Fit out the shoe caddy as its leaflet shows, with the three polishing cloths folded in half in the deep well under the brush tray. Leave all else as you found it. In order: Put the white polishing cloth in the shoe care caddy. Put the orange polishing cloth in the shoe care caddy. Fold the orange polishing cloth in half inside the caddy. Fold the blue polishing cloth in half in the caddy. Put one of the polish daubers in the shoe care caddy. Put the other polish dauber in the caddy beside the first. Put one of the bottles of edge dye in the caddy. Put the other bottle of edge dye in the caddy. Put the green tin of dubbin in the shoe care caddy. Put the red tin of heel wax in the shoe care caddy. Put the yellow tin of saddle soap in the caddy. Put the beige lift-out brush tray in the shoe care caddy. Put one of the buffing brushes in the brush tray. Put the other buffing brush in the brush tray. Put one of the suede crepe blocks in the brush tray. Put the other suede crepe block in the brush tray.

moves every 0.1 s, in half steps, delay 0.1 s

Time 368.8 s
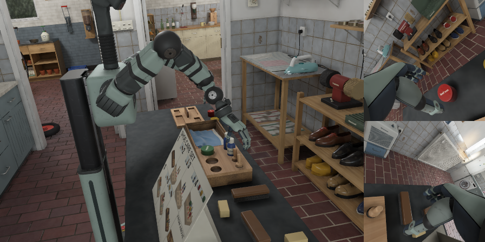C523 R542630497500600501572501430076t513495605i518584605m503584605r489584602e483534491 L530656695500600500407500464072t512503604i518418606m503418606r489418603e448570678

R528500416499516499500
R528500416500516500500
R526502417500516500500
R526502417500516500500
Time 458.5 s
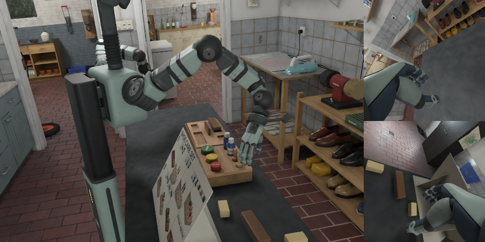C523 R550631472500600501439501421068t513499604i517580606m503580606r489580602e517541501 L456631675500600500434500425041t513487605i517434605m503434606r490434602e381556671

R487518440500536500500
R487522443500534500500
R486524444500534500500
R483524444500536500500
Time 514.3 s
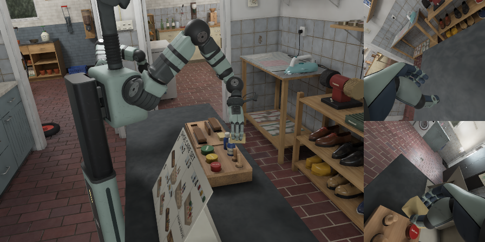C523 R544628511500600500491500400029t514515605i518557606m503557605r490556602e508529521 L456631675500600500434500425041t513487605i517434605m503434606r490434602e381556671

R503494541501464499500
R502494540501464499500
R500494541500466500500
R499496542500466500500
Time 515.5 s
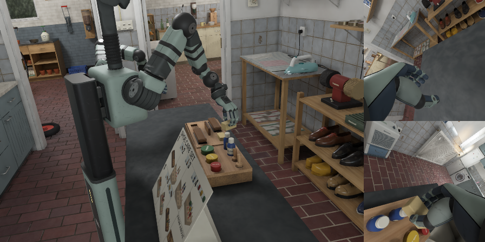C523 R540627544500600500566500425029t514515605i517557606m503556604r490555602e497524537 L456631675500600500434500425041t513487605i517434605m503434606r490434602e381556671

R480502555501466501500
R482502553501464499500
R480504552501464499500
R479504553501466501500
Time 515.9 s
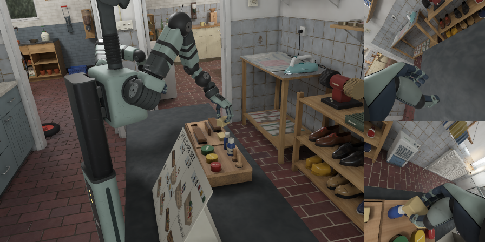C523 R536628556500600500584500445029t514515605i517557606m503556604r490555602e493523542 L456631675500600500434500425041t513487605i517434605m503434606r490434602e381556671

R480504555501466501500
R480504555500464500500
R479504553500466500500
R477504555501468499500e495508518
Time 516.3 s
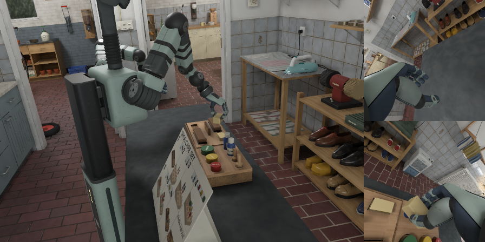C523 R531629569500600500595500470029t514515605i517557606m503556604r490555602e490523546 L456631675500600500434500425041t513487605i517434605m503434606r490434602e381556671

R474508557501470499500
R470512559501472501500
R466514560501476501500
R463514560501478499500
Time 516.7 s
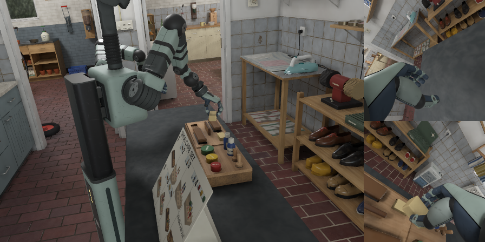C523 R525631582500600500600500493029t514515605i517557606m503556604r490555602e488525551 L456631675500600500434500425041t513487605i517434605m503434606r490434602e381556671

R460516560500480500500
R462516561500480500500t498513498m501496499r500498499e496524534
R468514553501482501500e512526524
R472512543501484501500e517526517
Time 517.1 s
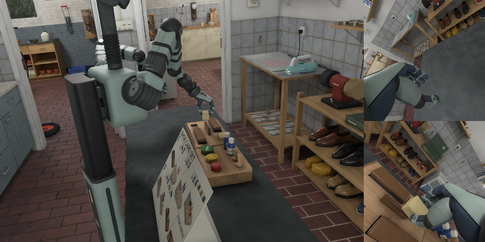C523 R517635596500600500600500509029t514515605i517557606m503556604r490555602e485529559 L456631675500600500434500425041t513487605i517434605m503434606r490434602e381556671

R481508529501488499500e515522513
R488504517501492499500e511516509
R493502507e507508504
hold
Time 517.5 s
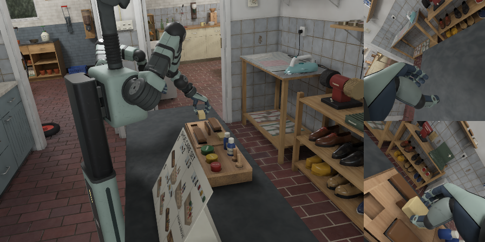C523 R513637603500600500598500518029t513515605i517556606m504556604r490555602e488533562 L456631675500600500434500425041t513487605i517434605m503434606r490434602e381555671

R500498497
Rt501514498i500493498m500497499
hold
hold
hold
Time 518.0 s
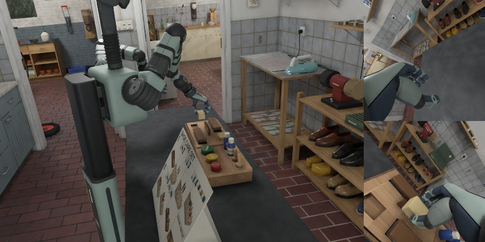C523 R512637604500600500598500519029t513515605i517556605m504556604r490555602e488534562 L456631675500600500434500425041t513487605i517434605m503434606r490434602e381556671

R500498494
hold
hold
hold
B500504500
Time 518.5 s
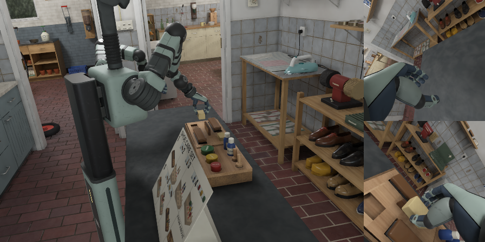C523 R512637604500600500598500519029t514515605i517557605m504556604r490555602e488534562 L456631675500600500434500425041t513487605i517434605m503434606r490434602e381556671

B501514500
B503528500
B504537500
R493500510497500500500 B504539500
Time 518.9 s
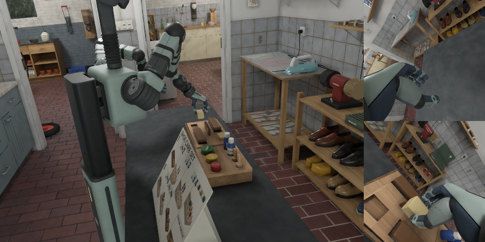C523 R511637606500600501598500518029t514515605i517557605m504556604r490555602e485534567 L455630677500600500434500425041t513487605i517434605m503434606r490434602e378556676

R496500504 B504532501
B502520500
hold
hold
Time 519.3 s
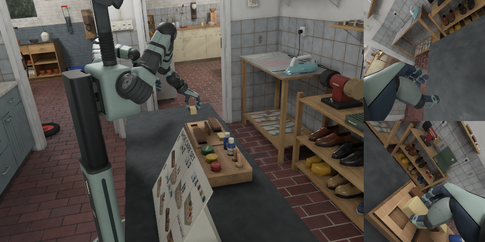C523 R502637623500600499598500519029t514515605i517557605m504556604r490555602e479534580 L446632694501600499434500425041t513487605i517434605m503434606r490434602e372555689

hold
hold
hold
hold
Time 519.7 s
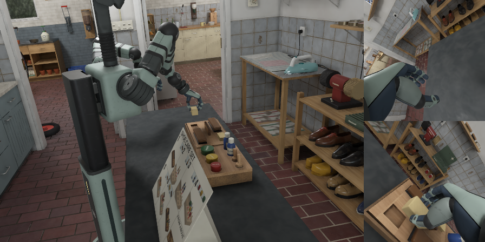C523 R504637620500600500598500518029t514515605i517557605m504556604r490555602e479534579 L448630691500600500434500425041t513487605i517434605m503434606r490434602e372555688

hold
hold
hold
hold
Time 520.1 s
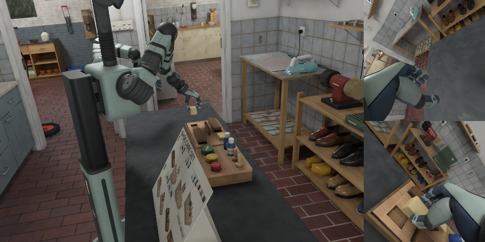C523 R503637621500600500598500519029t514515605i517557605m504556604r490555602e479534579 L447631693500600500434500425041t513487605i517434605m503434606r490434602e372555689

R499502499
R497508500e514514503
R499516499e524522505
R500524494e520524509
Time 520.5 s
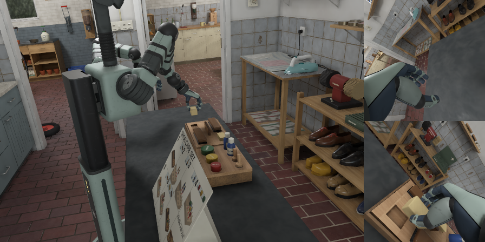C523 R503638621500600500598500519029t514515605i517557605m504556604r490555602e480535579 L447631692500600500434500425041t513487605i517434605m503434606r490434602e372556689

R502528493e515526513
R500532494e511528514
R500532497e518532513
R499530499e525536509
